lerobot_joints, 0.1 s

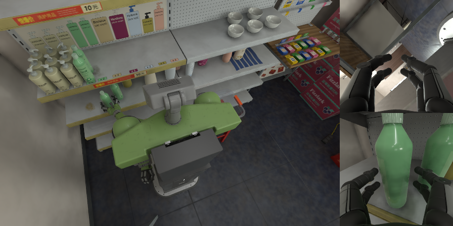R joints -63 24 14 62 -51 -55 170, 546 340 817, 93 34 -18, 34 -94 0, 79, tips 18 -47 146, 18 48 146, -18 48 147, -18 -48 146. L joints 1 -19 11 41 112 146 -108, -67 235 452, -97 14 -19, 4 -71 -71, 20, tips 18 18 146, 18 -18 147, -18 -18 147, -18 18 147. Torso joints 519. Base. Camera -239 112 1863, 45 -16 -88, -34 -94 0
{"right_j1.pos": -62.8, "right_j2.pos": 24.3, "right_j3.pos": 14.3, "right_j4.pos": 61.8, "right_j5.pos": -50.9, "right_j6.pos": -55.2, "right_j7.pos": 170.5, "right_grip.pos": 63, "right_thumb_x.pos": 18.0, "right_thumb_y.pos": -47.3, "right_thumb_z.pos": 146.3, "right_index_x.pos": 18.4, "right_index_y.pos": 47.9, "right_index_z.pos": 146.5, "right_middle_x.pos": -18.4, "right_middle_y.pos": 48.0, "right_middle_z.pos": 146.6, "right_ring_x.pos": -18.4, "right_ring_y.pos": -48.0, "right_ring_z.pos": 146.2, "left_j1.pos": 1.0, "left_j2.pos": -18.7, "left_j3.pos": 11.0, "left_j4.pos": 41.0, "left_j5.pos": 111.6, "left_j6.pos": 146.2, "left_j7.pos": -108.1, "left_grip.pos": 16, "left_thumb_x.pos": 18.4, "left_thumb_y.pos": 17.7, "left_thumb_z.pos": 146.3, "left_index_x.pos": 18.4, "left_index_y.pos": -17.9, "left_index_z.pos": 146.7, "left_middle_x.pos": -18.4, "left_middle_y.pos": -17.9, "left_middle_z.pos": 146.5, "left_ring_x.pos": -18.4, "left_ring_y.pos": 17.7, "left_ring_z.pos": 146.5, "t1.pos": 519.4, "forward.pos": 0.0, "left.pos": 0.0, "turn_left.pos": 0.0}

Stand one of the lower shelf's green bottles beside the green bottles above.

{"right_j1.pos": -62.6, "right_j2.pos": 24.5, "right_j3.pos": 14.2, "right_j4.pos": 61.5, "right_j5.pos": -50.9, "right_j6.pos": -54.8, "right_j7.pos": 170.4, "right_grip.pos": 63, "right_thumb_x.pos": 18.0, "right_thumb_y.pos": -47.6, "right_thumb_z.pos": 146.3, "right_index_x.pos": 18.4, "right_index_y.pos": 48.3, "right_index_z.pos": 146.5, "right_middle_x.pos": -18.4, "right_middle_y.pos": 48.4, "right_middle_z.pos": 146.6, "right_ring_x.pos": -18.4, "right_ring_y.pos": -48.4, "right_ring_z.pos": 146.1, "left_j1.pos": 1.0, "left_j2.pos": -18.7, "left_j3.pos": 11.0, "left_j4.pos": 41.0, "left_j5.pos": 111.6, "left_j6.pos": 146.2, "left_j7.pos": -108.1, "left_grip.pos": 15, "left_thumb_x.pos": 18.4, "left_thumb_y.pos": 17.6, "left_thumb_z.pos": 146.3, "left_index_x.pos": 18.4, "left_index_y.pos": -17.4, "left_index_z.pos": 146.2, "left_middle_x.pos": -18.4, "left_middle_y.pos": -18.3, "left_middle_z.pos": 146.6, "left_ring_x.pos": -18.4, "left_ring_y.pos": 17.6, "left_ring_z.pos": 146.2, "t1.pos": 519.4, "forward.pos": 0.1, "left.pos": 0.0, "turn_left.pos": 0.0}
